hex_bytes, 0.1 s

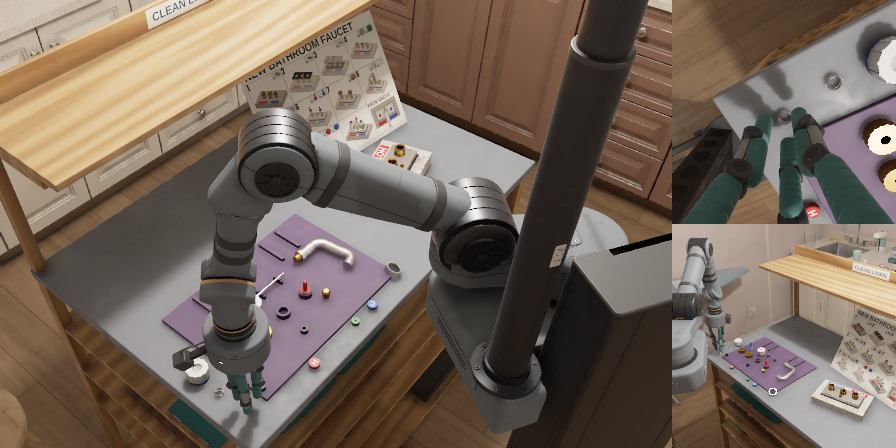R -147 1031 638, 0 100 -1, -91 1 40, 23. Base. Camera 1072, 0 70 72, 100 0 0

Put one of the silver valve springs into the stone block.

7FE804858800800800D2B800800800
